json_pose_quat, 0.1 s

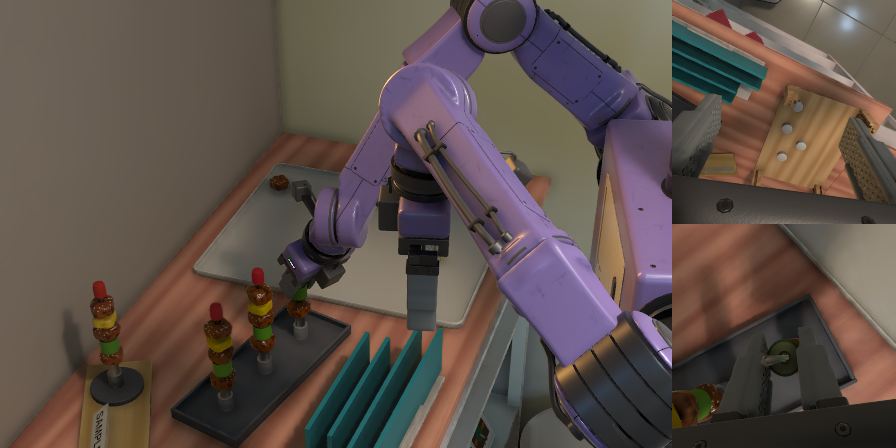R 542 -217 109, 39 -39 -84, -71 -71 0, 24. L 341 165 402, 0 0 -100, 0 100 0, 94. Base. Camera 313 1070 1089, 11 -82 -56, -99 -11 -3
{"right": {"position": [0.542, -0.217, 0.109], "rotation": [0.109, 0.885, -0.368, 0.264], "gripper": 0.024}, "left": {"position": [0.341, 0.165, 0.402], "rotation": [0.000, -0.001, 1.000, 0.000], "gripper": 0.094}, "base": [0.000, 0.000, 0.000]}

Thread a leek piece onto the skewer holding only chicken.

{"right": {"position": [0.541, -0.218, 0.095], "rotation": [0.108, 0.886, -0.368, 0.262], "gripper": 0.020}, "left": {"position": [0.342, 0.165, 0.402]}}
